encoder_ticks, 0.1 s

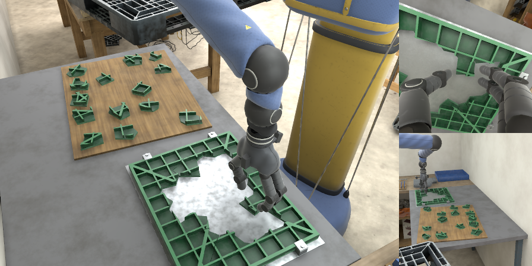R joints 84 7 -108 89 -70 -5 88, 701 138 60, -1 3 -100, 10 99 3, 58, tips 0 -41 177, 15 40 178, -15 40 178. Torso joints 874. Base. Camera 1216 430 754, -55 -52 -65, -68 73 0
3005,2128,821,3065,1252,1986,3048,58,0,-41,177,15,40,178,-15,40,178,874,0,0,2048

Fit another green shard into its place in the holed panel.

3007,2129,821,3067,1250,1987,3044,60,0,-43,177,15,41,178,-15,41,178,874,0,0,2048
